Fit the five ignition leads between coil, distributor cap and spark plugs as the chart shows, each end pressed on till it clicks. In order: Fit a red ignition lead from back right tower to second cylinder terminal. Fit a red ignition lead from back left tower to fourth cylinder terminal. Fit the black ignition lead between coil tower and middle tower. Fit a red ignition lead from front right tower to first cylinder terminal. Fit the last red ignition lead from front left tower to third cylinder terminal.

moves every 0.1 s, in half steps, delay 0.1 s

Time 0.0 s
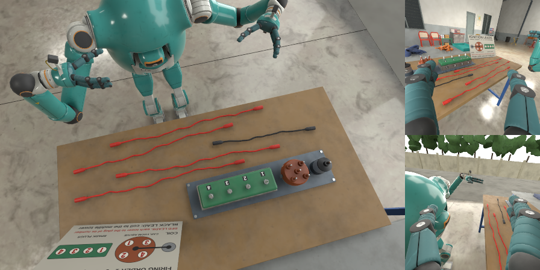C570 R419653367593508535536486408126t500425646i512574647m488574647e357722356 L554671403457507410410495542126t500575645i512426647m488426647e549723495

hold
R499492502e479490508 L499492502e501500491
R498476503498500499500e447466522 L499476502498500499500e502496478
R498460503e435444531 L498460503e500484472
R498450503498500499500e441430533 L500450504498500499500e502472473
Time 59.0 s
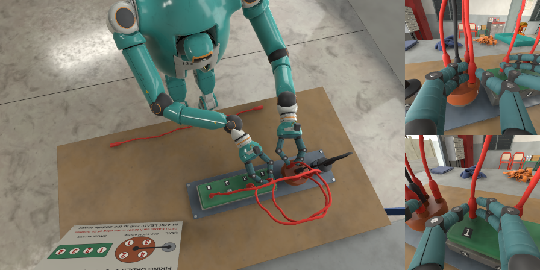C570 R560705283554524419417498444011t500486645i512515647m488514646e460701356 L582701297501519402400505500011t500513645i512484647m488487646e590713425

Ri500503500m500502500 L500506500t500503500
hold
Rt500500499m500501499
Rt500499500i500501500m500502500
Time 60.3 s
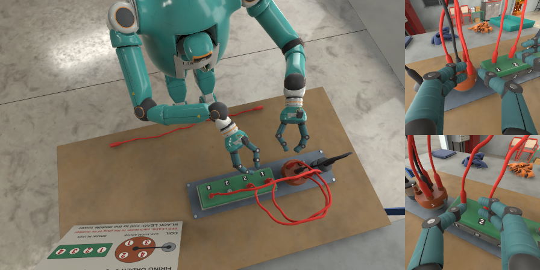C570 R544697293555543428424490436020t500481645i512518647m488518646e445698349 L580693309495539408402513512020t500519646i512482647m488482647e603701428

R401486530516482528500t500498500i500502500m500502500 L488488544530518485500t500502500m500498500
R399490529516482528500 L489492542528518484500
R398494528515482530500 L488494539525520485500
R397498525513482529500e416464489 L487500541525520485500
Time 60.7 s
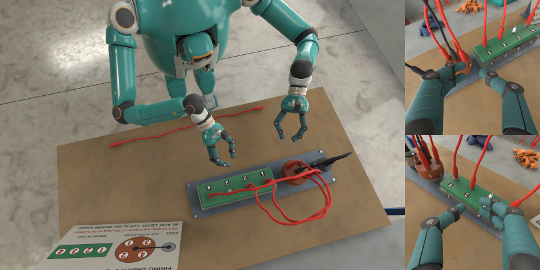C570 R522694300553561441436483425025t500479645i512520647m488520646e427693343 L578691319489559420406521528024t500521646i512480647m488480647e612688428

R398500523512482526500e414462496 L487502541525518485500
R396502522513482524500 L488504539525518485500
R397504520513482524500 L488508539523518485500
R397508520512482526500 L488510539523518485500
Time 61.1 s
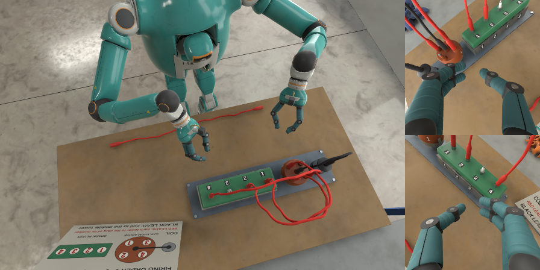C570 R499695306546576454451478415025t500479645i512521647m488520646e409685343 L575692329486574434414525546025t500521646i512480647m488480647e616679428

R399510521511482525500 L488512539523518485500
R398510523509482524500 L488514539521518484500
R399512521509484524500 L488514539521518484500
R399514521510484522500 L487516541521518484500e499490490
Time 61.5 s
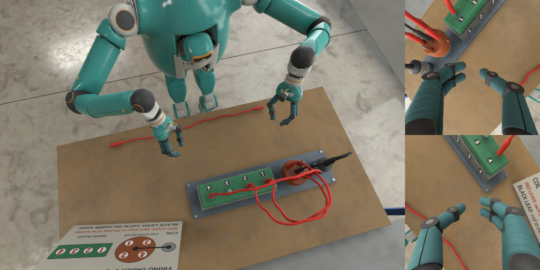C570 R476697311537586465468477408025t500479645i512521647m488521646e391679348 L573695338488585449425526561025t500522646i512480647m488480647e618673427

R399516521508482521500 L487520541518516485500
R400518520507482523500 L485522540518516485500
R400520520507484523500 L487522541519518483500
R402522521507484523500 L488526539519518483500
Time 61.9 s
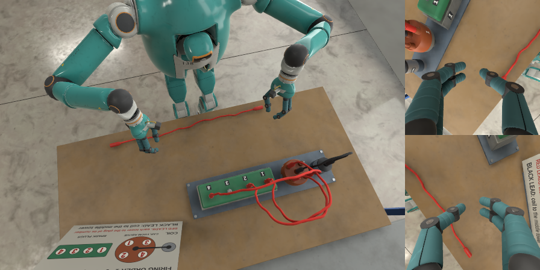C570 R453701316526593475484478404025t500479645i512521647m488521646e376671357 L570699348492592463437525573025t500522646i512480647m488480647e618671425

R402526521506482525500 L487528541518516485500
R402528521506482525500 L487530541519518483500
R402530521506482525500 L487534541520518482500
R403536519505482526500 L485538540520518482500e496488484
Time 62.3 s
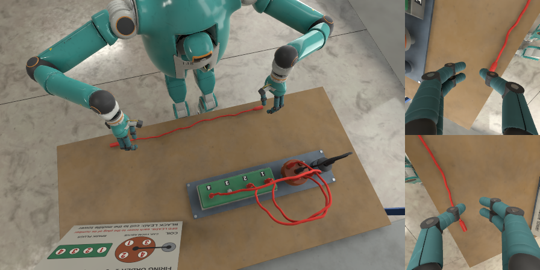C570 R431707321511598482501481402025t500479645i512521647m488521646e364662369 L568706358500597477451520585025t500522646i512480647m488480647e618670423

R410540519505482526500 L486542538518520481500e500474481
R423540517505482526500 L490544533518518481500e497474477
R441540514505484524500 L492544525517516482500e493486473
R461534507502486520500 L494534515513514487500e489492475
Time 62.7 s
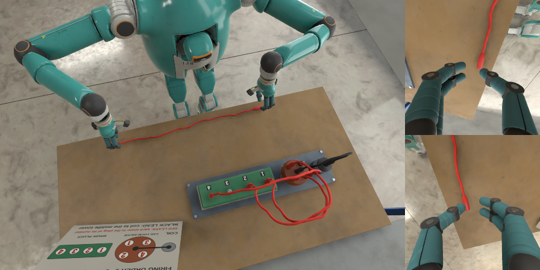C570 R413715325495599486518487403025t500479645i512521647m488521646e357654378 L565715366512599490466514593025t500522646i512480647m488480647e617666419

R479530504502490515500 L497530510511510490500e490498478
R492518502501494510500 L497520505509506493500e491500483
R497512501500496507500 L499514502505504496500
R500504500
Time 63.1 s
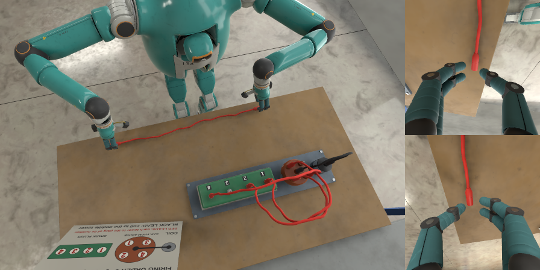C570 R408721325486598486526490404025t500479645i512521647m488521646e357654378 L565721368519598496473509596025t500522646i512480647m488480647e615665414

R502502501502500501500 L500502500
R500500500
hold
hold
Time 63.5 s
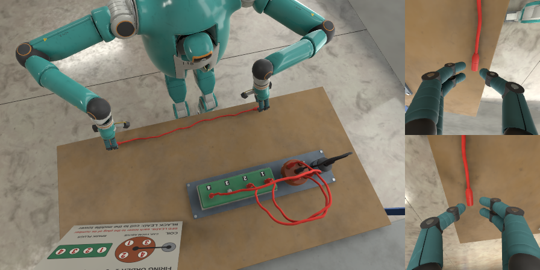C570 R408721325485598487527491404025t500479645i512521647m488521646e358655377 L565721368520598496474509596025t500522646i512480647m488480647e614666414

hold
R500520504 L499518502503500499500
R501538505499498502500 L499538502
R501542503 L499542502
R500536500t500504500i500496500m500496500 L499534502t500495500i500506500m500505500
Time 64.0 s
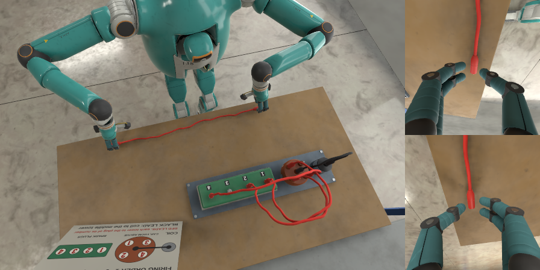C570 R408725326484598487527491404025t500479645i512521647m488521646e358658378 L565725368520598497474508596025t500521646i512480647m488480647e614668413

R501526503t500505500i500495500 L500526500t500494500
R501518503t500505500i500495500m500496500 L500518500i500507500m500505500
R500508500t500505500i500495500m500495500 L500508500t500494500i500507500m500506500
Rt500504500i500495500 Lt500499500i500504500m500506500
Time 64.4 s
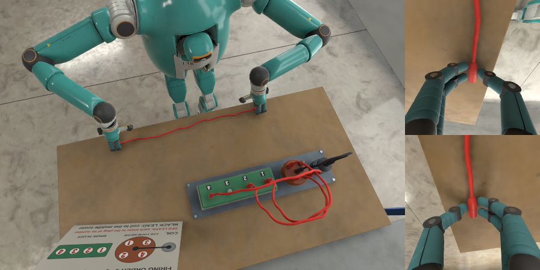C570 R408731326484598486527491404017t500483645i512516647m488517646e358662378 L564731368520598497474508596015t500517646i512485647m488484647e613671414

Rt500505500i500499500m500495500 Li500501499m500506500
Rt500499500m500495500 Lt500491496i500509496m500506497
Rt500514494i500487495m500489496 Lt500475487i500521490m500517491
Rt500529484i500475488m500478489 Lt500463476i500531483m500527484
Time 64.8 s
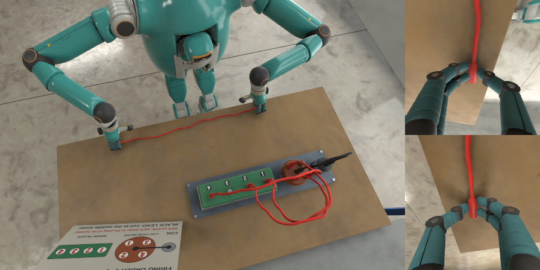C570 R408731327484598487528491404012t500485646i512515647m488514647e358662378 L564731368520598497474508596012t500516646i512486647m488488647e613671414

Rt500538473i500467481m500470482 Lt500461473i500533481m500530483
Rt500537474i500468482m500471483 Li500533481
R500500500 L500498500t500463475
R501482498499504495500 L501480498498498503500i500534481
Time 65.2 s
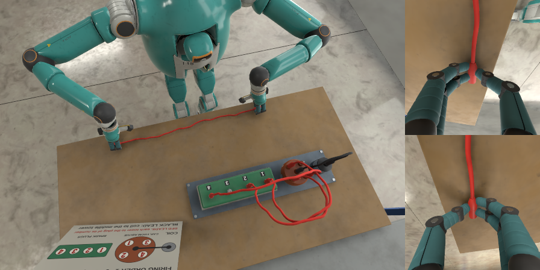C570 R408731326484598486528491404008t500488644i512513646m488512646e358662378 L564731369520598497474508596008t500513644i512487647m488488646e613671414

R504458498498508487500t500534477i500469483m500472484 L500456496494496510500
R511432497497510482500t500529483i500473487m500477488 L504432493491492515500
R519416495494514478500t500526486i500476489m500479490 L507418492488490521500
R530408488495518474500i500476488 L511408486486488524500
